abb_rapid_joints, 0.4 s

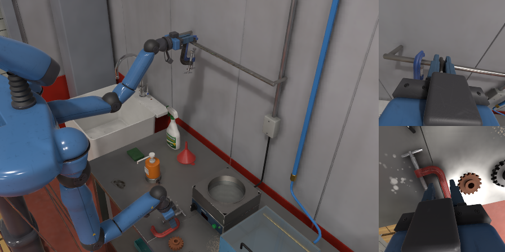R joints -2 -4 108 -2 -89 9, 469 -212 66, 26 -3 -96, -13 -99 0, 38. L joints 0 72 68 -1 -51 1, 894 212 739, 100 0 -3, 0 -100 0, 16. Torso joints 761. Camera -171 -1164 1437, 50 64 -58, 79 -61 1
T_ROB_R: MoveAbsJ [-1.8,-3.8,107.7,-2.3,-88.7,8.8], vmax, fine, tool0;
T_ROB_R: g_MoveTo 38.4;
T_ROB_L: MoveAbsJ [-0.4,71.9,67.6,-0.8,-51.1,0.6], vmax, fine, tool0;
T_ROB_L: g_MoveTo 16.1;
Set_torso [761.5];

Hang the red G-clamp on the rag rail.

T_ROB_R: MoveAbsJ [-1.6,-4.2,104.7,-2.2,-85.2,8.8], vmax, fine, tool0;
T_ROB_L: MoveAbsJ [-0.4,78.8,48.7,-1.0,-38.8,0.9], vmax, fine, tool0;
T_ROB_L: g_MoveTo 0.0;
